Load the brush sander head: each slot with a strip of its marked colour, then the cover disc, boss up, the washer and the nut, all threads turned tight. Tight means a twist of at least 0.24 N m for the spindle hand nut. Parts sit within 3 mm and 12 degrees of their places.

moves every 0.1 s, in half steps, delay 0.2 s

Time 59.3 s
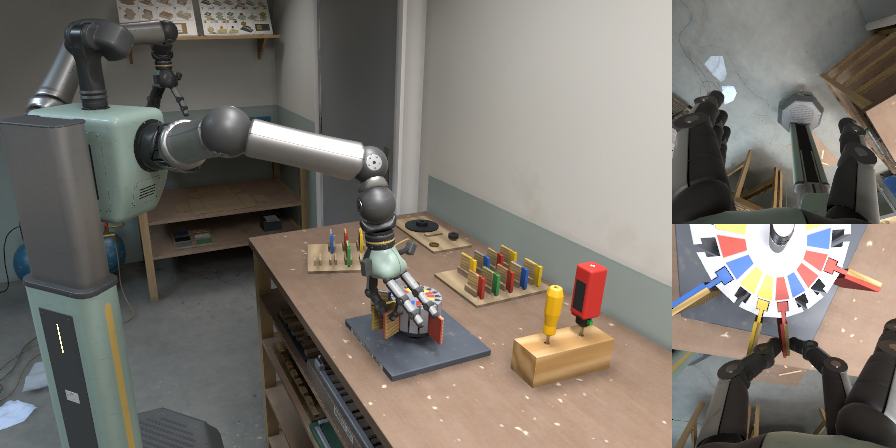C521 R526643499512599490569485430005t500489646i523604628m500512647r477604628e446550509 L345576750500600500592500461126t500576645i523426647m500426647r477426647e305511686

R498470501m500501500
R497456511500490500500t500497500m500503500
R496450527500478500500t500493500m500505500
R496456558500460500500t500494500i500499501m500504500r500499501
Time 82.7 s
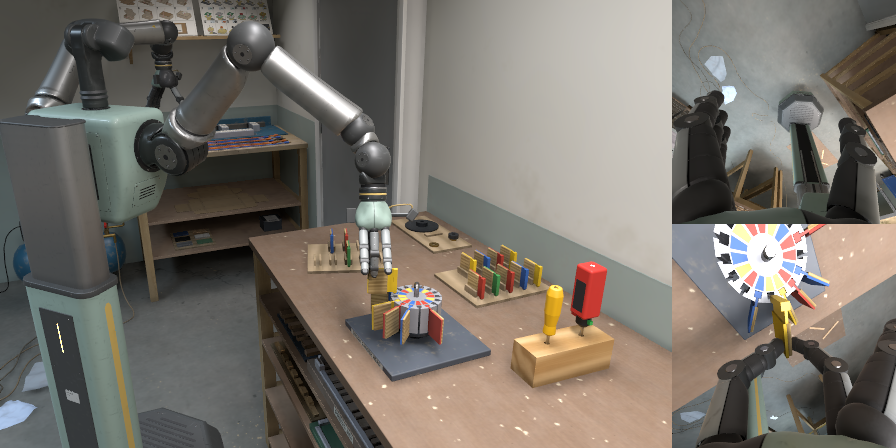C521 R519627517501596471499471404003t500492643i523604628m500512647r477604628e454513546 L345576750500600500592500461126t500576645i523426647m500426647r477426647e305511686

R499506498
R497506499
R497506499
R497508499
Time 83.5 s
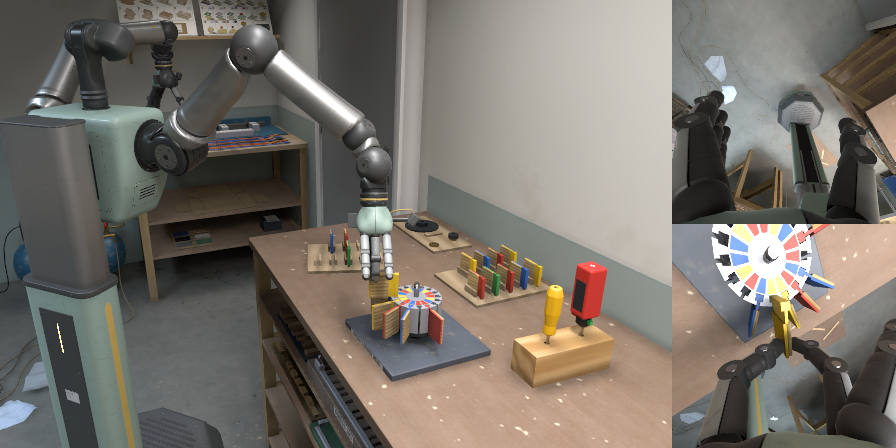C521 R520631517501596471499471404003t500492643i523604628m500512647r477604628e456515546 L345576750500600500592500461126t500576645i523426647m500426647r477426647e305511686

hold
hold
R497504499
R497514499
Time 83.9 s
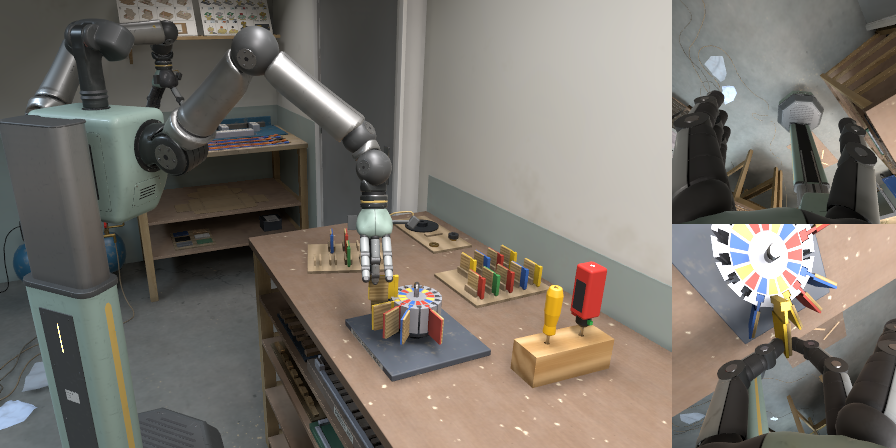C521 R520631517501596471499471404003t500492643i523604628m500512647r477604628e456515546 L345576750500600500592500461126t500576645i523426647m500426647r477426647e305511686

R497530499
R497540499
R497540499
R497534499
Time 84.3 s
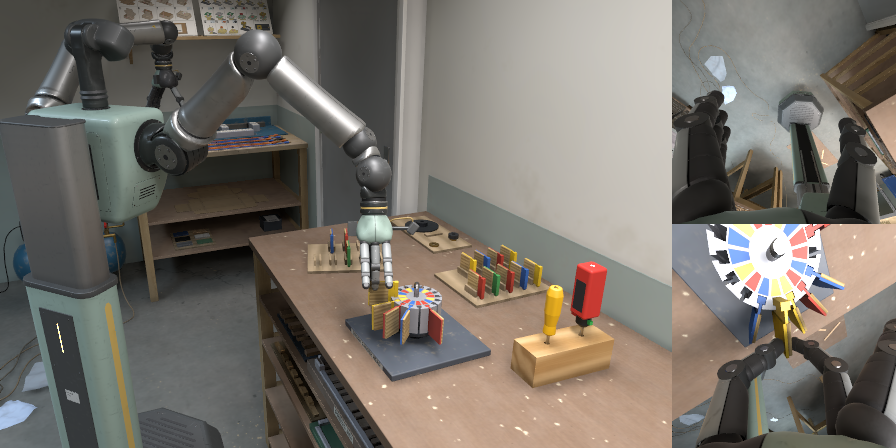C521 R520637517501596471499471404003t500492643i523604628m500512647r477604628e458518545 L345576750500600500592500461126t500576645i523426647m500426647r477426647e305511686

R497526499
R497518499
hold
hold
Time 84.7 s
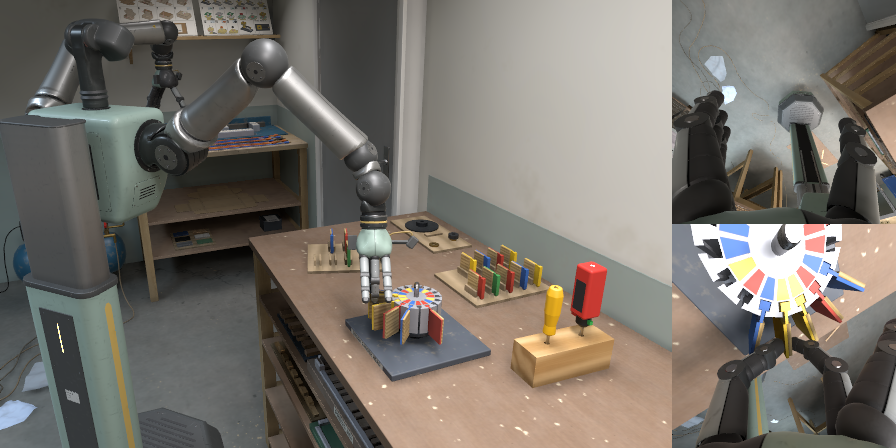C521 R520644517501596471499471404003t500492643i523604628m500512647r477604628e461522544 L345576750500600500592500461126t500576645i523426647m500426647r477426647e305511686

R498500501t500496503
Rt500494505
Rt500495503m500488495
Rt500501499m500497499
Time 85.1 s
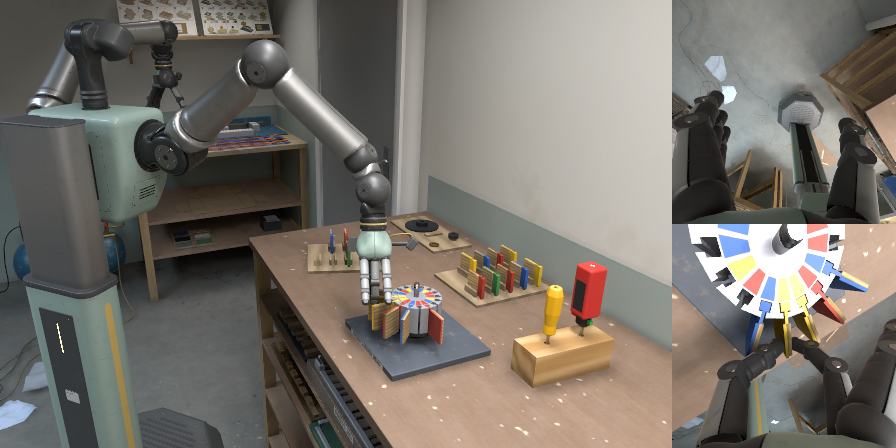C521 R520644516502596471499471404004t500489646i523604628m500511647r477604628e461522543 L345576750500600500592500461126t500576645i523426647m500426647r477426647e305511686

Rt500503497m500502500
Rm500503500
R498496501t500501498
R498484501t500499499m500501499
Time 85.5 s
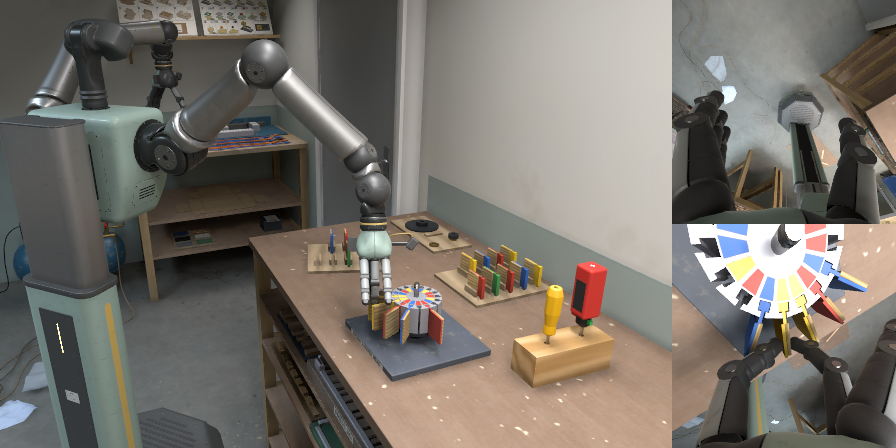C521 R520644516501596471499471404006t500491644i523604628m500514647r477604628e461522543 L345576750500600500592500461126t500576645i523426647m500426647r477426647e305511686

R496472501t500496500m500502500
R495460510500504500500t500496500m500503500e486482503
R493456523500508500500m500502500
R491462554500516500500t500496501m500500499
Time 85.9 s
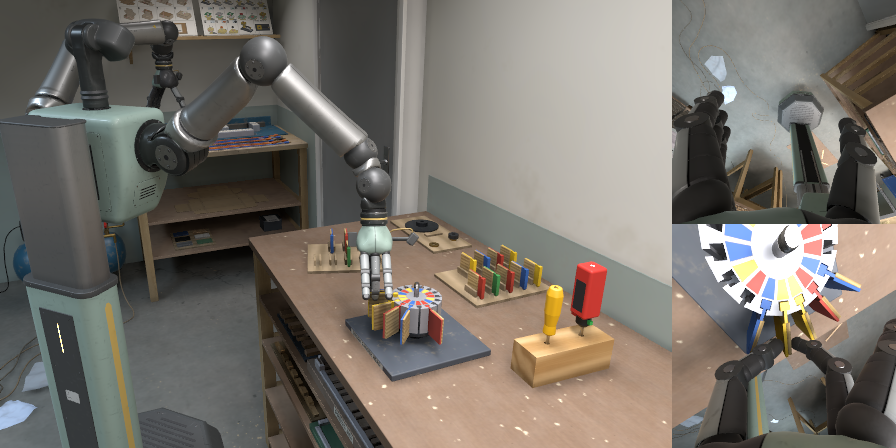C521 R520639518501596471498471404010t500489643i523604628m500516647r477604628e459519544 L345576750500600500592500461126t500576645i523426647m500426647r477426647e305511686

R490474583502524499500t500496501i500499501m500499500r500499501
R489486607503532501500t500496501
R488496616504538501500m500499500
R487502620504542501500
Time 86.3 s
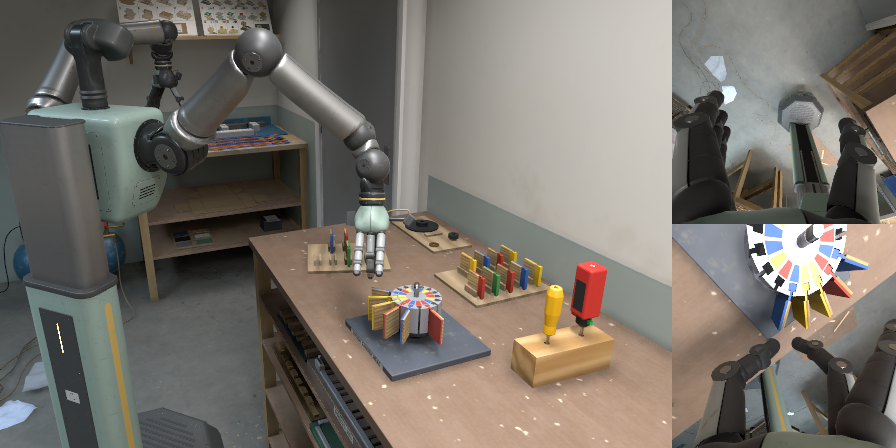C521 R518633538495596473479473406014t500485644i523603629m500517647r477603629e458516548 L345576750500600500592500461126t500576645i523426647m500426647r477426647e305511686

R487502618504544499500
R486504621504548499500
R486504621504552499500
R487506620506554498500
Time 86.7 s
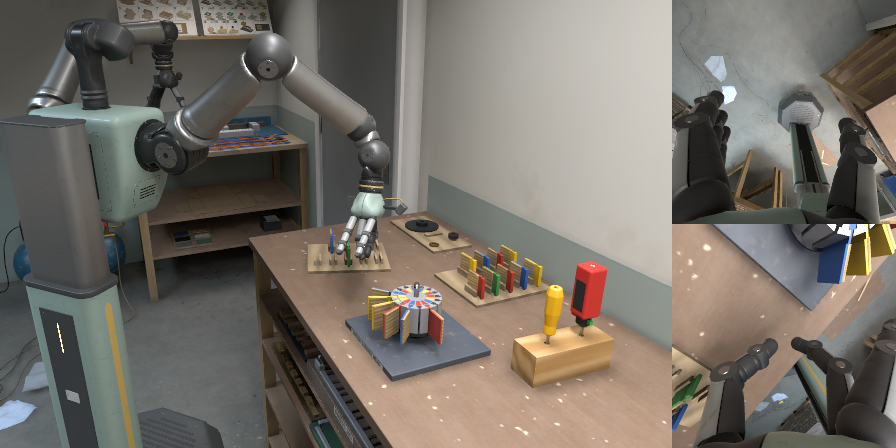C521 R515634561489597478452475416015t500484644i523603629m500516647r477603629e464520552 L345576750500600500592500461126t500576645i523426647m500426647r477426647e304511686

R487506620505554496500
R487504620503552497500
R485504619503550497500
R484506621503550497500
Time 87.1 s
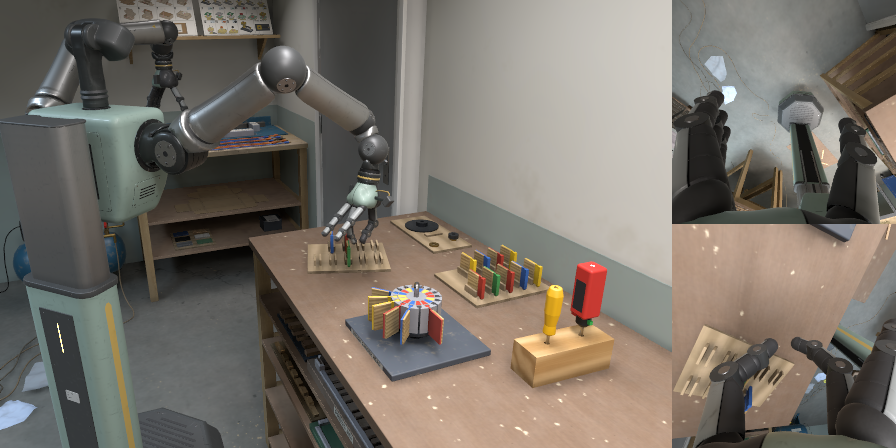C521 R513636588484598486422479441015t500484644i523603629m500516647r477603629e471527556 L345576750500600500592500461126t500576645i523426647m500426647r477426647e304511686

R484506623503550495500
R484504623503546495500
R486504621503540495500
R484508621503536497500
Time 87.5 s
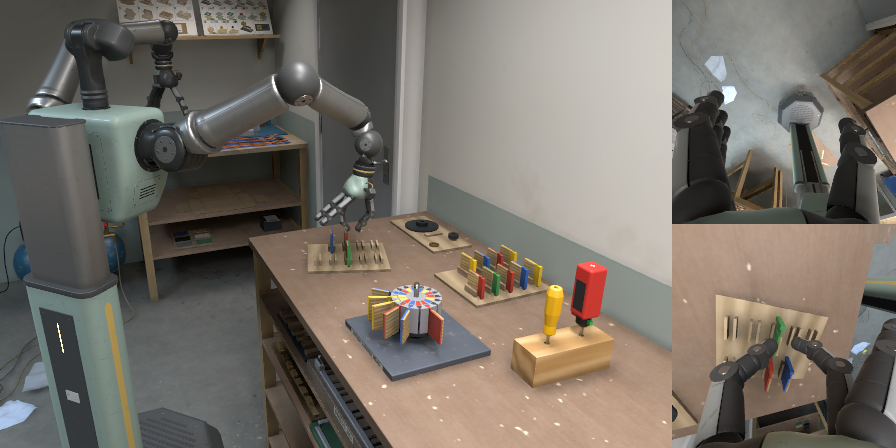C521 R510637614483598494406482472015t500484644i523603629m500516647r477603629e478535565 L345576750500600500592500461126t500576645i523426647m500426647r477426647e304511686

R484512617503532497500
R486518597503522497500
R487522576501512497500
R493524542502504499500
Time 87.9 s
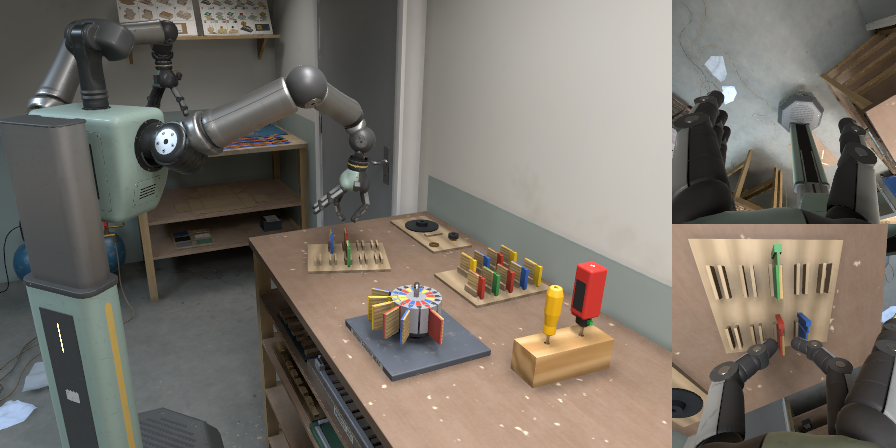C521 R507640639484599498401484495015t500484644i523603629m500516647r477603629e480537581 L345576750500600500592500461126t500576645i523426647m500426647r477426647e304511686

R496522518
R498512501
hold
hold
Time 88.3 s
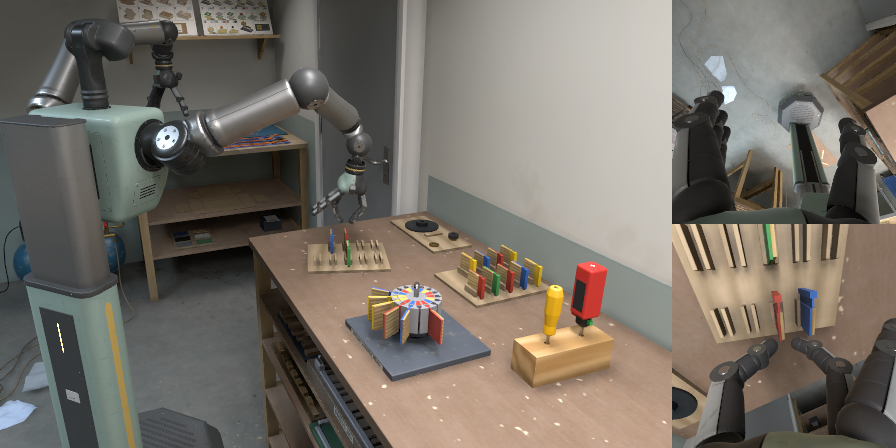C521 R507645645484599499401484497015t500484644i523603629m500516647r477603629e481539586 L345576750500600500592500461126t500576645i523426647m500426647r477426647e304511686

hold
R496506501
R496516501
R497526499
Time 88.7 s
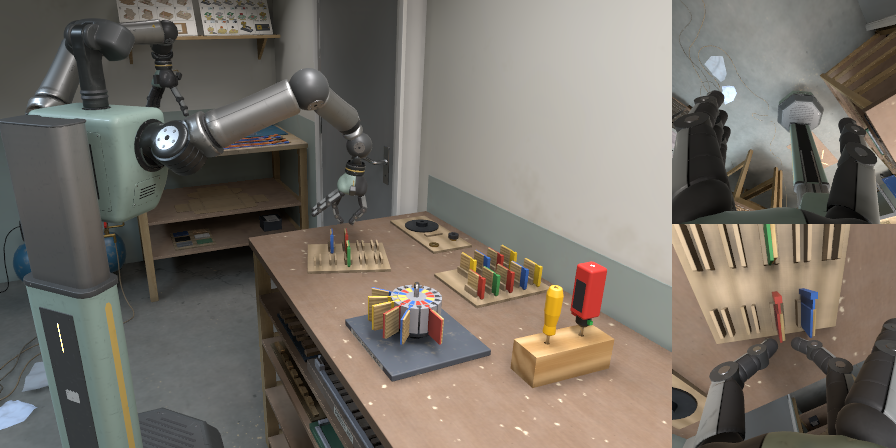C521 R507646645484599499401484497015t500484644i523603629m500516647r477603629e481540586 L345576750500600500592500461126t500576645i523426647m500426647r477426647e304511686

R497532497
R497530497
R497520499
hold
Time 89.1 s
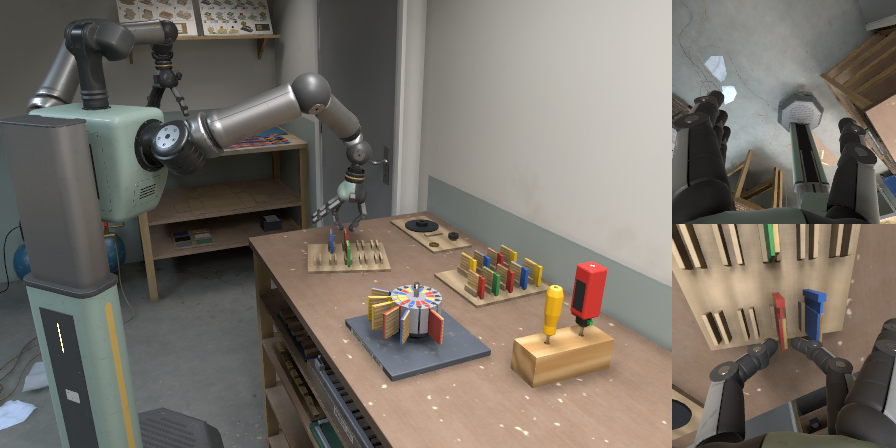C521 R507652645484599499401484497015t500484644i523603629m500516647r477603629e482543588 L345576750500600500592500461126t500576645i523426647m500426647r477426647e304511686

hold
R496496499
hold
R497498499
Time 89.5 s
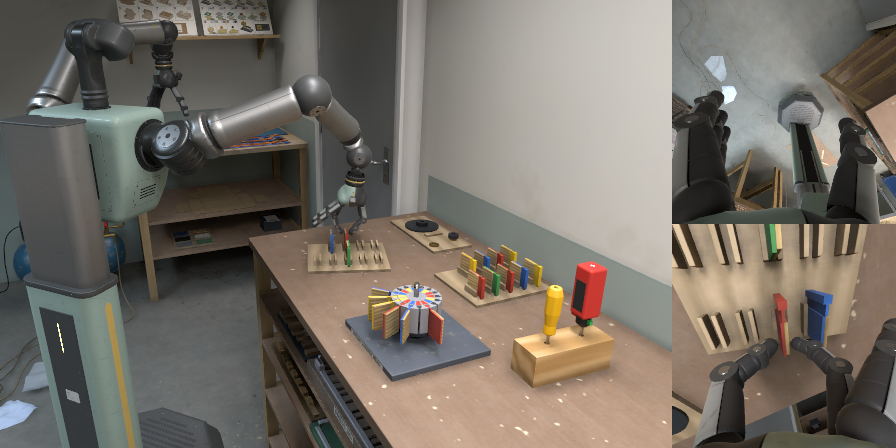C521 R507654645484599499401484497015t500484644i523603629m500516647r477603629e482543588 L345576750500600500592500461126t500576645i523426647m500426647r477426647e304511686

hold
Rt500507500i500501499m500490498r500501499
hold
Rm500490498
Rt500505500m500492498
Rt500507500m500489497
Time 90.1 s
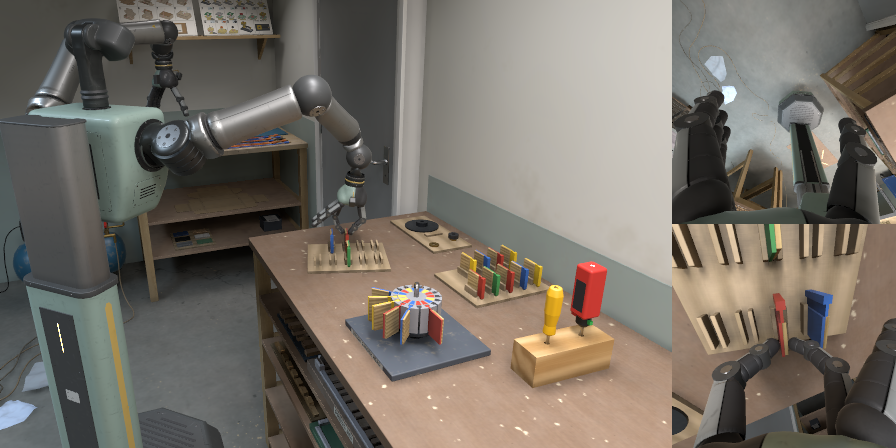C521 R507654645484599499401484497005t500487645i523603628m500510646r477603628e483543588 L345576750500600500592500461126t500576645i523426647m500426647r477426647e304511686

Rt500509499m500488495
Rt500511498m500487494
Rt500513496
Rt500513494m500487494
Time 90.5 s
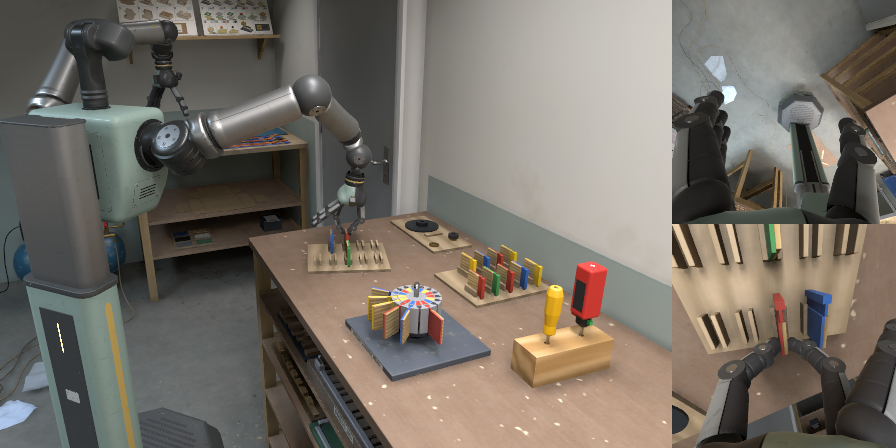C521 R507653645484599499401484497003t500489647i523604628m500510647r477604628e482543588 L345576750500600500592500461126t500576645i523426647m500426647r477426647e304511686

hold
hold
R497486499
R497470499
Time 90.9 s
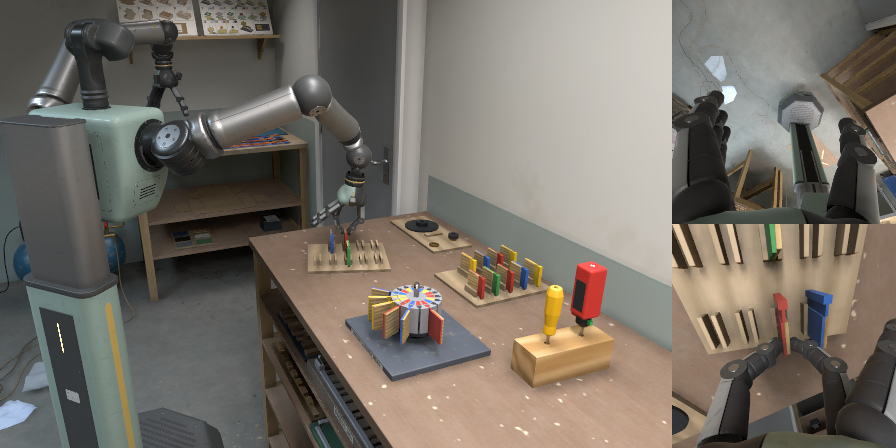C521 R507653645484599499401484497003t500491646i523604628m500512647r477604628e482543588 L345576750500600500592500461126t500576645i523426647m500426647r477426647e304511686

R497444499
R496422495
R499410490500508500500
R502408480500518500500
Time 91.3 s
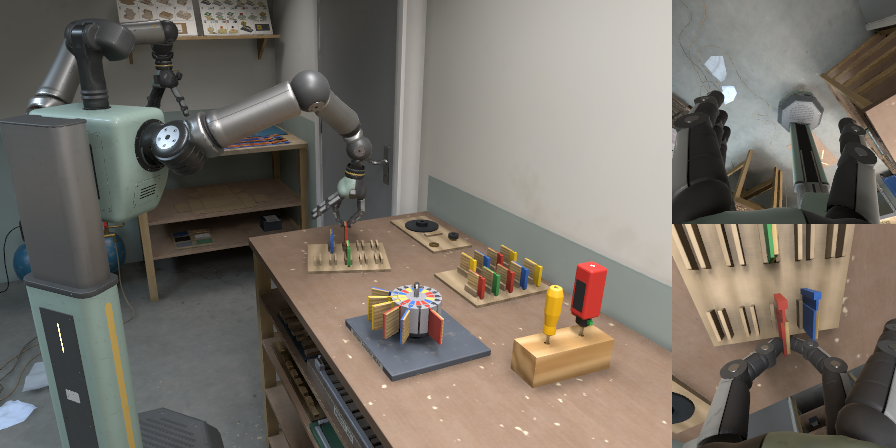C521 R507641644484599500401484497003t500491646i523604628m500512647r477604628e481538585 L345576750500600500592500461126t500576645i523426647m500426647r477426647e304511686

R508416455499530498500
R515430425499540498500
R520450403500550500500e487494411
R522464389498558501500e478488410
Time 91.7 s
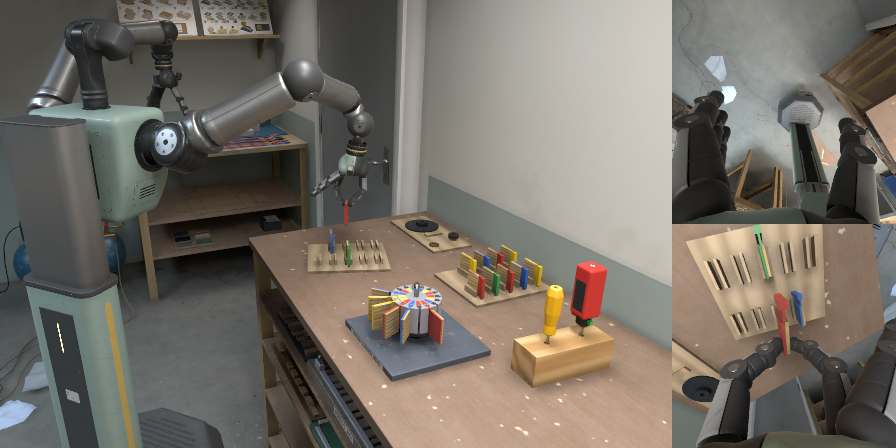C521 R509626636485599503403485517003t500491646i523604628m500512647r477604628e478533572 L345576750500600500592500461126t500576645i523426647m500426647r477426647e304511686

R522478383498564501500e467480414
R523486380498570501500e457476415
R522488377500576500500e458490413
R522490377500578500500
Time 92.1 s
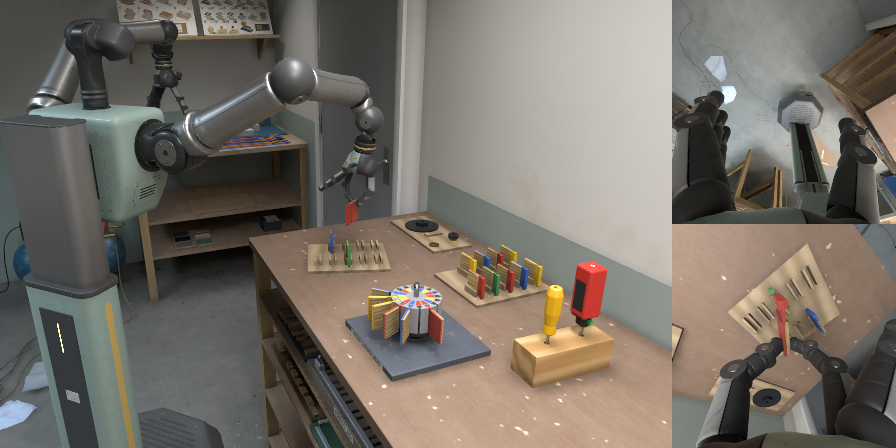C521 R515621612487599510421484560003t500491646i523604628m500512647r477604628e471530551 L345576750500600500592500461126t500576645i523426647m500426647r477426647e304511686

R522492377498582501500
R522494377498584501500
R523492379498584501500
R521492381500586500500
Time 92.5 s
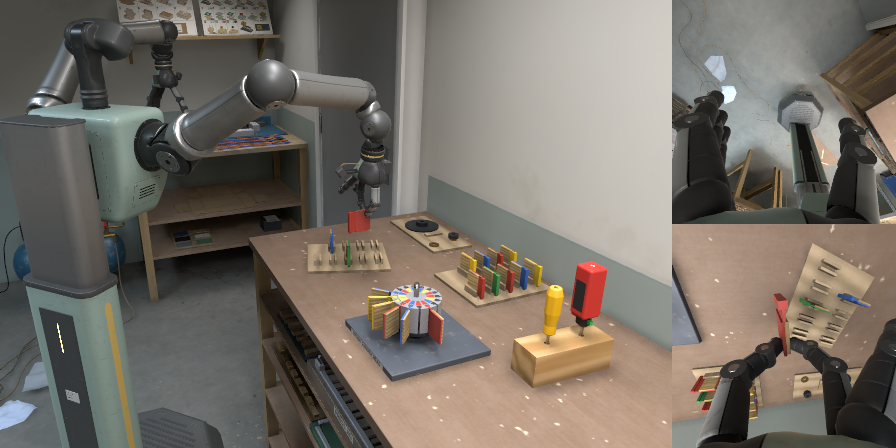C521 R520619586495599516470484594003t500491646i523604628m500512647r477604628e462532532 L345576750500600500592500461126t500576645i523426647m500426647r477426647e304511686

R521490381500586500500
R523490379498586501500
R523492380498584501500
R523492380500582500500
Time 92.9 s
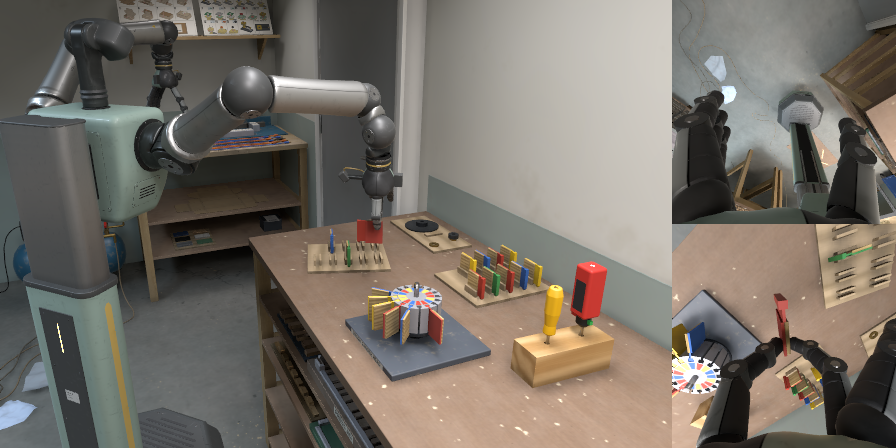C521 R526617560504599516532484593003t500491646i523604628m500512647r477604628e452534521 L345576750500600500592500461126t500576645i523426647m500426647r477426647e304511686

R522492383500578500500
R523490380500578500500e492500494
R523490385500572500500e500490506
R524490382498568501500
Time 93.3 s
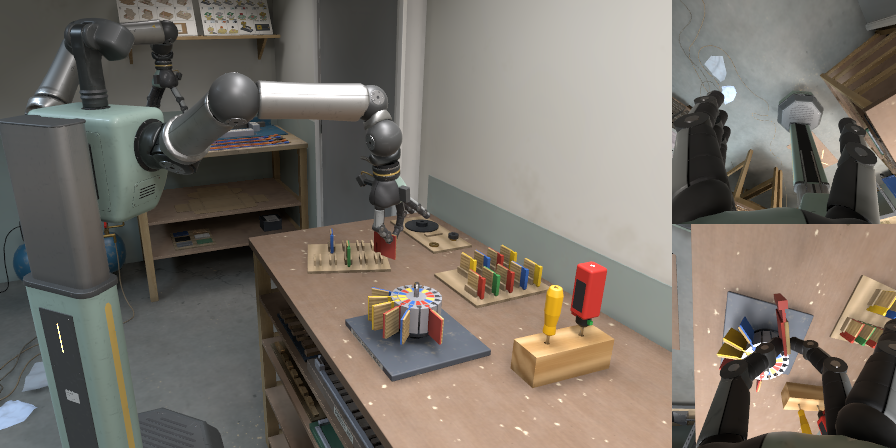C521 R532616534512599511579483559003t500491646i523604628m500512647r477604628e448536517 L345576750500600500592500461126t500576645i523426647m500426647r477426647e305511686

R524492382500560500500
R526496382500556500500
R523506387497546499500
R520518403497534499500
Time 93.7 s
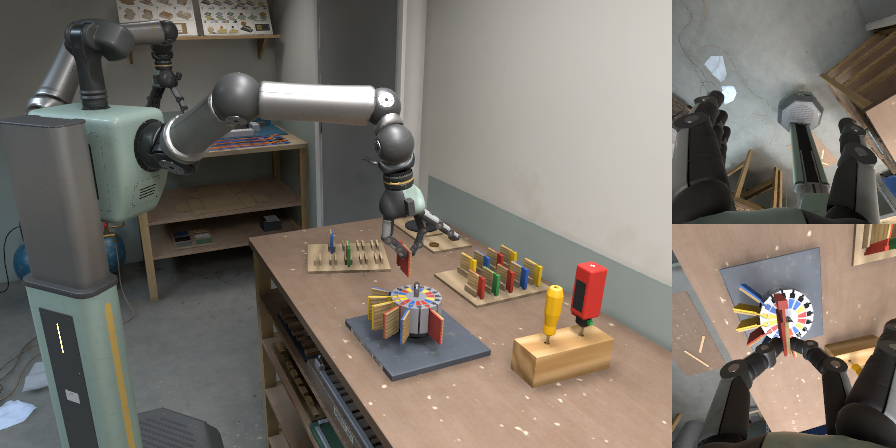C521 R539615505516599504598484511003t500491646i523604628m500512647r477604628e452537519 L345576750500600500592500461126t500576645i523426647m500426647r477426647e305511686

R513532430499520498500
R508542460
R502538480
R498528494
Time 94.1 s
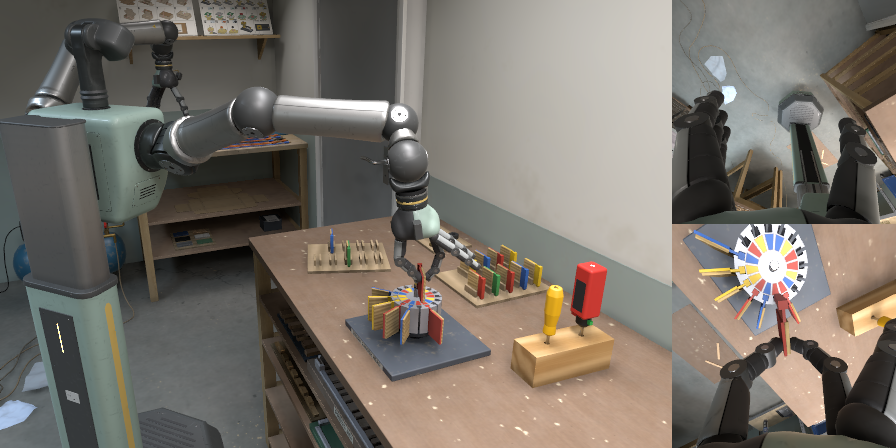C521 R542622492516599502599484499003t500491646i523604628m500512647r477604628e460545522 L345576750500600500592500461126t500576645i523426647m500426647r477426647e305511686

R497514499
R496504501
hold
hold
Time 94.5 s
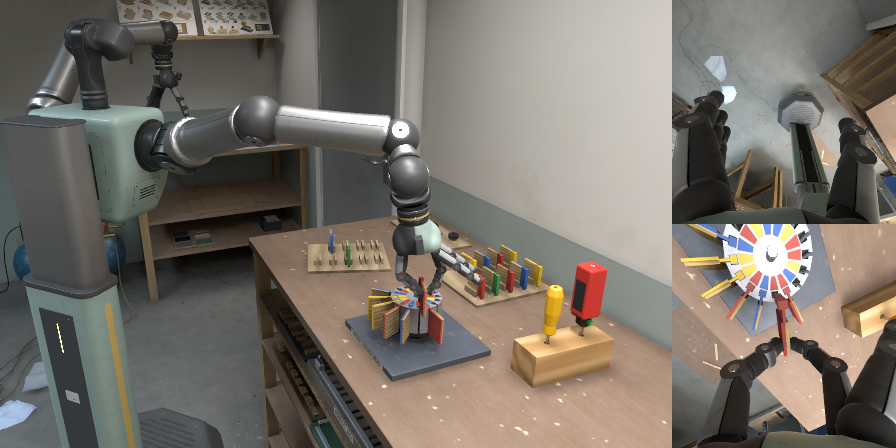C521 R542626492517599501599483499003t500491646i523604628m500512647r477604628e460547521 L345576750500600500592500461126t500576645i523426647m500426647r477426647e305511686

R496502499498502501500
R496506499
R496508501
R496508501
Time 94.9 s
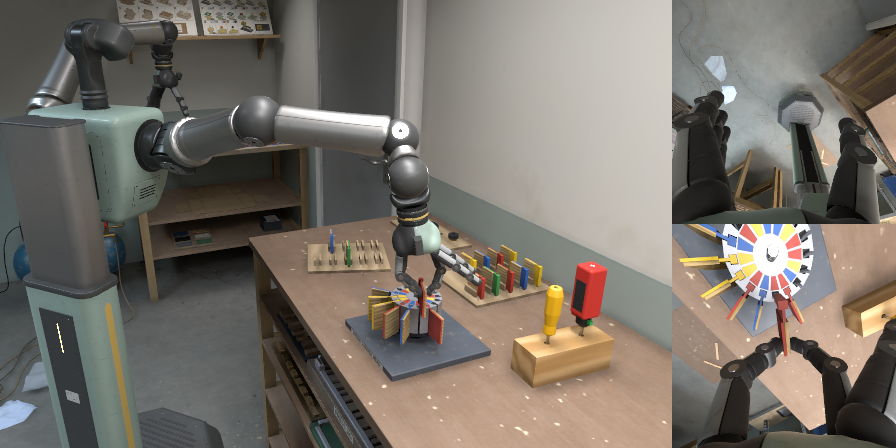C521 R542627492516599500599484499003t500491646i523604628m500512647r477604628e460547521 L345576750500600500592500461126t500576645i523426647m500426647r477426647e305511686

R496508499
R496508499
R496508499
R497508499
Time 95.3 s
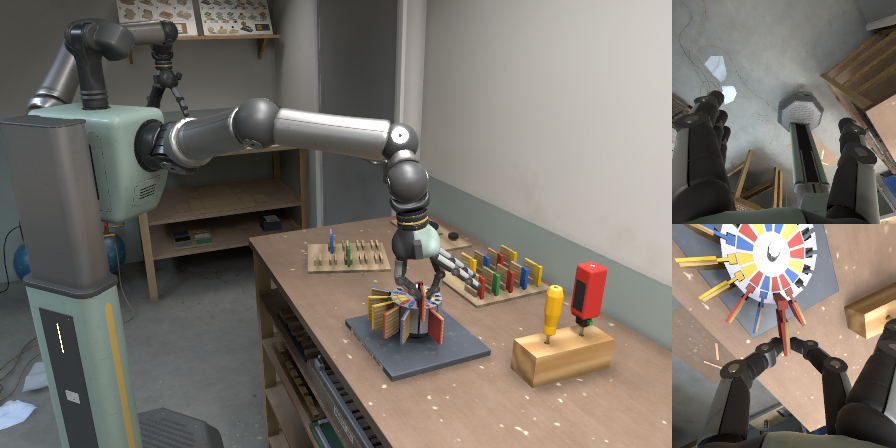C521 R542629492516599500599484499003t500491646i523604628m500512647r477604628e459548520 L345576750500600500592500461126t500576645i523426647m500426647r477426647e305511686

R497504499
hold
hold
R497506499
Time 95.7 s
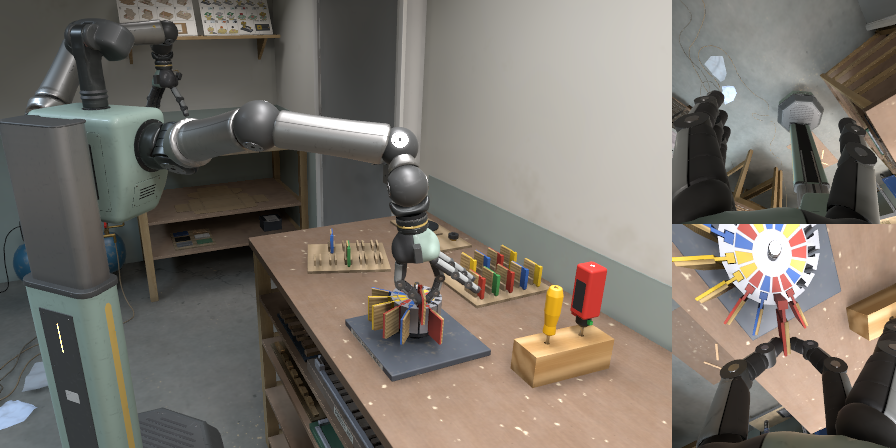C521 R542630492516599500599484499003t500491646i523604628m500512647r477604628e459549519 L345576750500600500592500461126t500576645i523426647m500426647r477426647e305511686

R497516499
R497530499
R497540499501500502500
R496540501
R496536501
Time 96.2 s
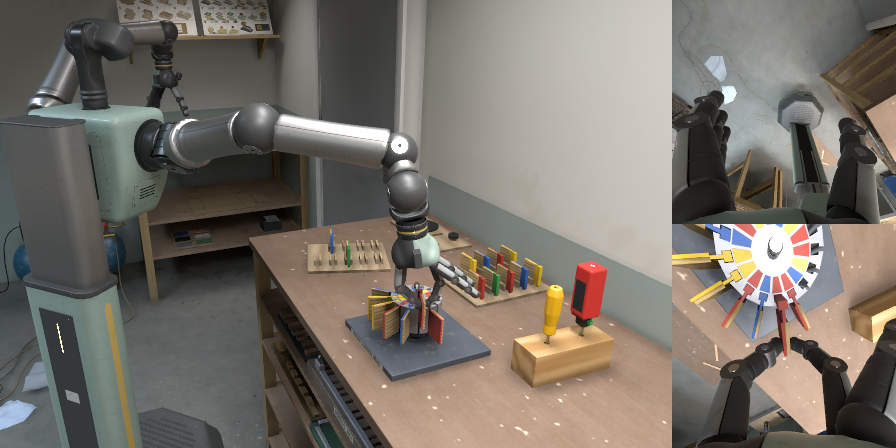C521 R542637492516599501599484499003t500491646i523604628m500512647r477604628e460553519 L345576750500600500592500461126t500576645i523426647m500426647r477426647e305511686

R496528499
R497518499
hold
R497500499
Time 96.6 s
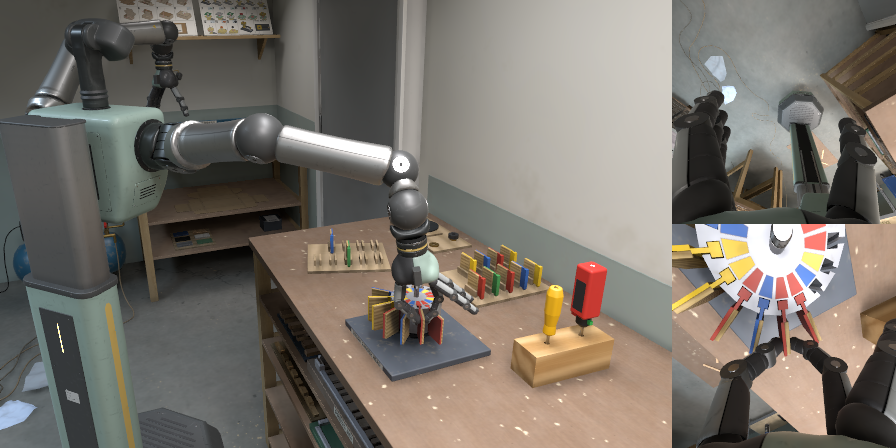C521 R542643492515599501599485499003t500491646i523604628m500512647r477604628e460556518 L345576750500600500592500461126t500576645i523426647m500426647r477426647e305511686

hold
hold
Rt500499500m500488496
Rm500496499
R497498499m500501500
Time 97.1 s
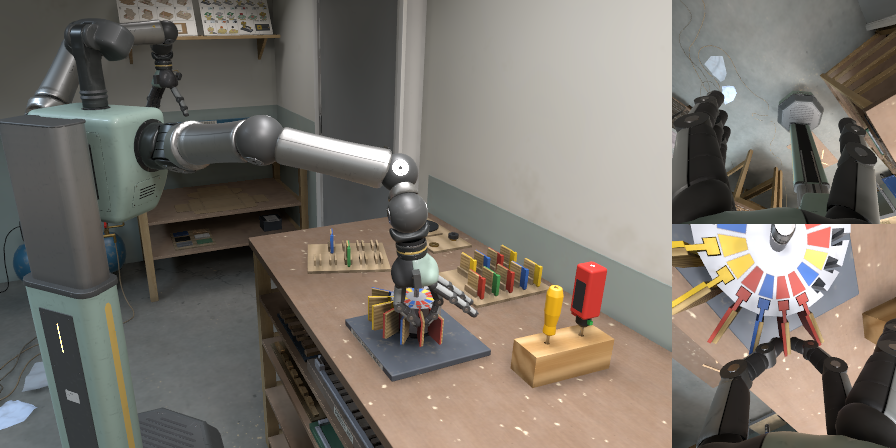C521 R542643492516599501599484499003t500491646i523604628m500512647r477604628e460556518 L345576750500600500592500461126t500576645i523426647m500426647r477426647e305511686

R496494499
R496482499t500501500m500501500
R496468501t500500499m500501500
R493450511500492500500t500498499m500503499
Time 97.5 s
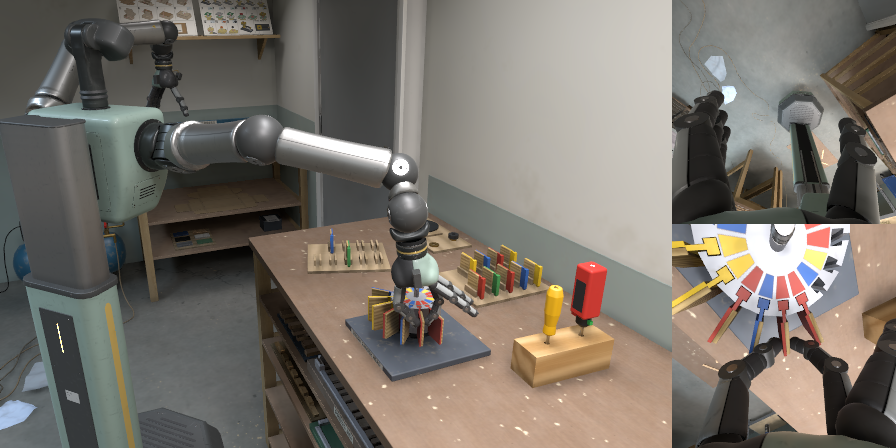C521 R542642492516599501599484499007t500489646i523604628m500514647r477604628e460555518 L345576750500600500592500461126t500576645i523426647m500426647r477426647e305511686

R489438525499480498500t500492499m500506499
R480444553499468498500i500499501m500505499r500499501
R471458584500458500500t500495500m500502500
R466476606502446499500m500498500e462460487
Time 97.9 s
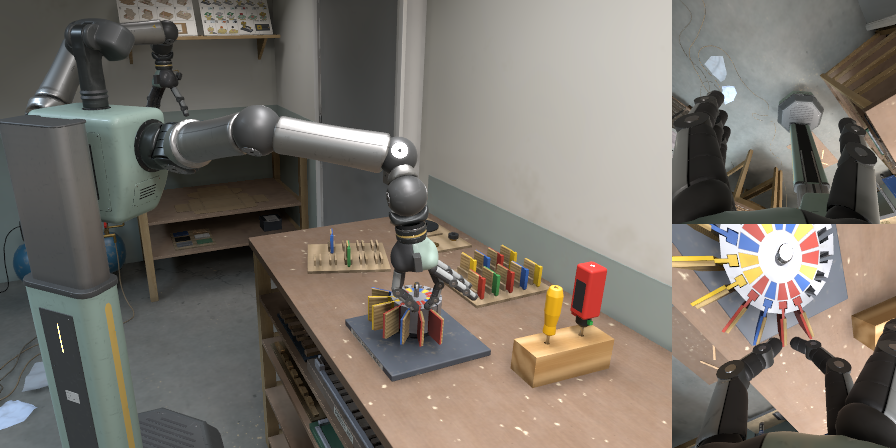C521 R540631498516599502598484512016t500485645i523604628m500518647r477604628e456547517 L345576750500600500592500461126t500576645i523426647m500426647r477426647e305511686

R461490616502438499500m500497500
R460502619501432502500
R462506620500424500500
R463508618502420499500
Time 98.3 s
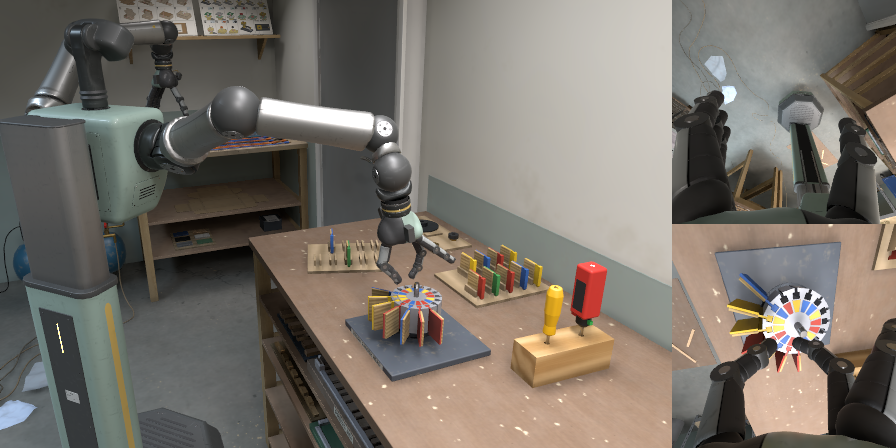C521 R533628519514599508587484547016t500483645i523603629m500516647r477603629e448540514 L345576750500600500592500461126t500576645i523426647m500426647r477426647e305511686

R462506618503418501500
R462506618501414502500
R464508620500412500500
R464508620502412499500
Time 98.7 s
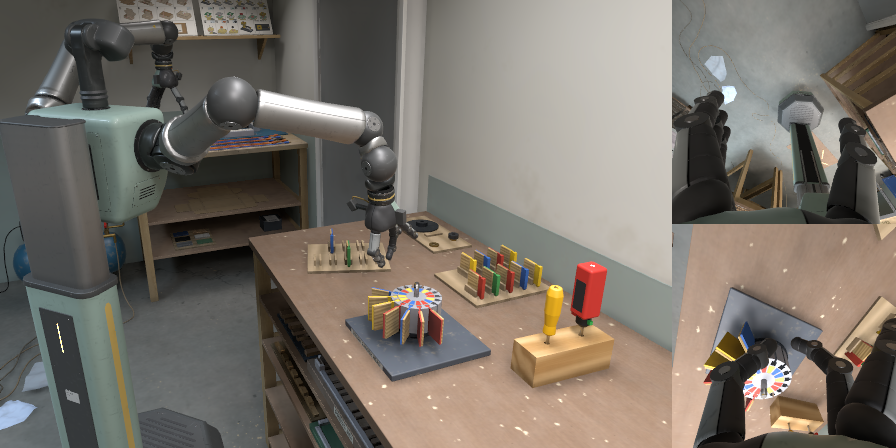C521 R524630549505599514537485592015t500483645i523603629m500516646r477603629e450536518 L345576750500600500592500461126t500576645i523426647m500426647r477426647e305511686

R462506620502410499500
R462506620502410499500
R464506620500412500500
R463506618500414500500
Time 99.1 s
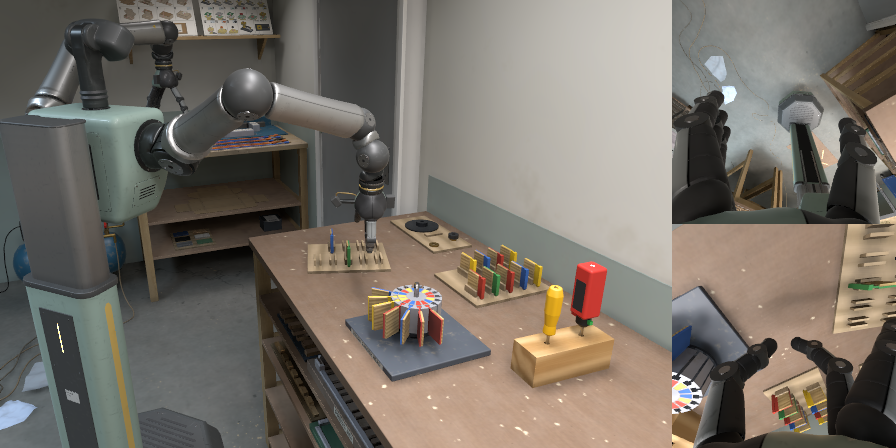C521 R517632572497599515479485597015t500483645i523603629m500516646r477603629e458534527 L345576750500600500592500461126t500576645i523426647m500426647r477426647e305511686

R464506620500416500500
R463506622502420499500
R463508618502424499500
R466506606500436500500
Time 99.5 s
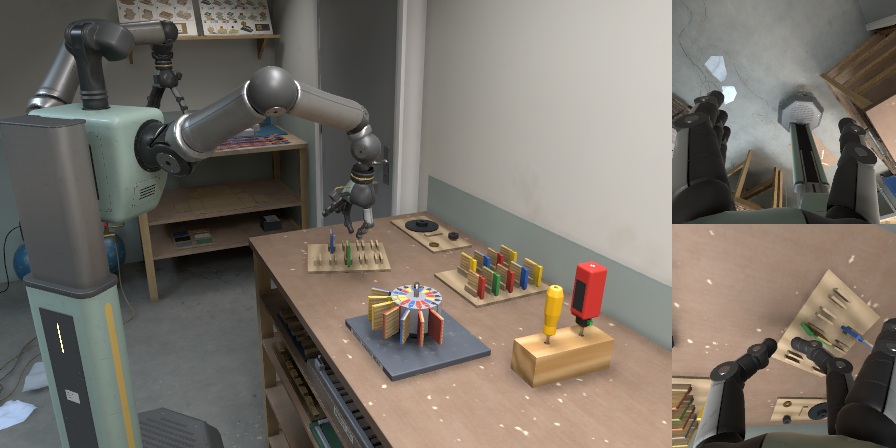C521 R509635602488599509421485559015t500483645i523603629m500516646r477603629e470536541 L345576750500600500592500461126t500576645i523426647m500426647r477426647e305511686

R469504597500446500500
R472504592502454499500
R470506592502458499500e516480598
R468510593501460502500e505468608
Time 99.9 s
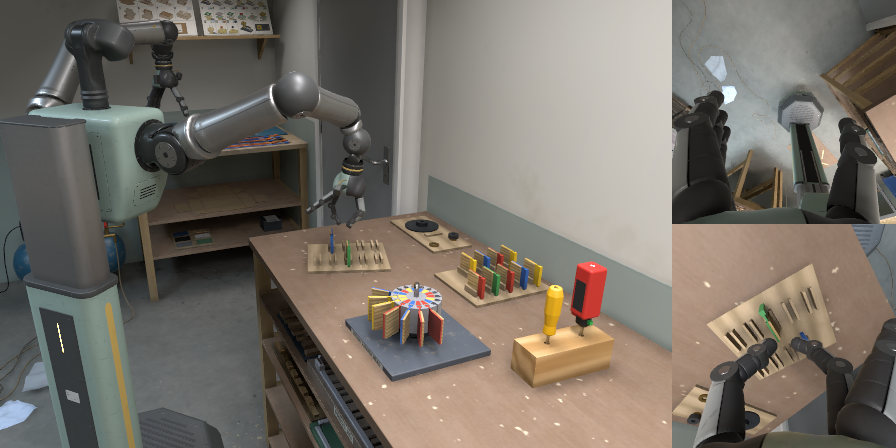C521 R502636623485599503404485521015t500483645i523603629m500516646r477603629e478538559 L345576750500600500592500461126t500576645i523426647m500426647r477426647e304511686

R468518589501468502500
R471528577502478499500
R480530549502490499500
R492526520
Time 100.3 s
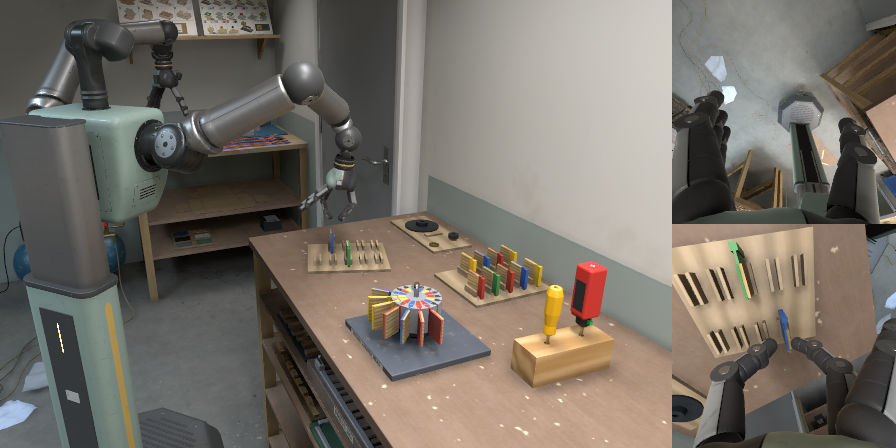C521 R497640640484599499401484500015t500483645i523603629m500516646r477603629e479534580 L345576750500600500592500461126t500576645i523426647m500426647r477426647e304511686

R499516503
hold
R497498497502500499500
hold
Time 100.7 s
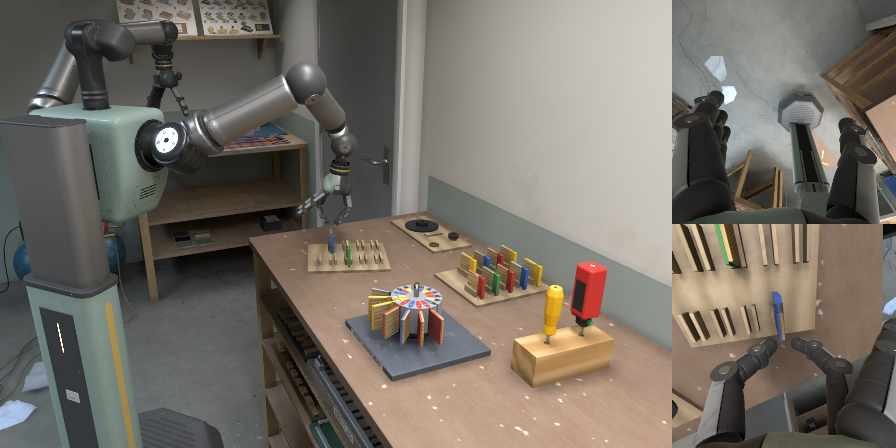C521 R496645644484599499401484497015t500483645i523603629m500516646r477603629e480536583 L345576750500600500592500461126t500576645i523426647m500426647r477426647e304511686

hold
R497504499
R497512499
R496524501
